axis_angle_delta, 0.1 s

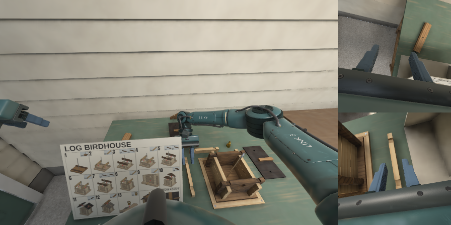R 383 -120 80, -71 1 -70, 1 100 0, 32. L 428 423 328, 47 -1 -88, -2 -100 0, 63. Base. Head -5 38. Camera 115 -8 590, 78 -7 -62, -9 -100 0

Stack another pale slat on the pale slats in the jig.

right position: 0.1 -0.1 -0.4; rotation: 0.06 -0.63 -0.78 0.1
base: 0.0 0.0 0.0
